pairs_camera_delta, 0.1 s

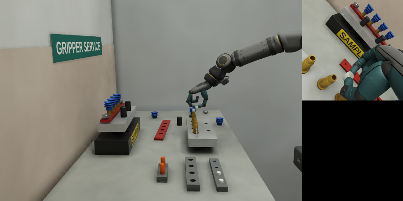R 183 32 1185, -5 98 20, -100 -6 8, 3, tips 15 27 90, 16 48 92, 6 37 56. Base. Camera 413, -3 -98 -20

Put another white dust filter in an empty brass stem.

position x=-3 y=-3 z=+40 rotation rx=+0.2 ry=+0.1 rz=+0.2 grip=-3 thumb thumb_x=+1 thumb_y=+4 thumb_z=-1 index index_x=+1 index_y=-4 index_z=-2 middle middle_x=+0 middle_y=+1 middle_z=-1 | base forward=+0 left=+0 turn_left=+0.0
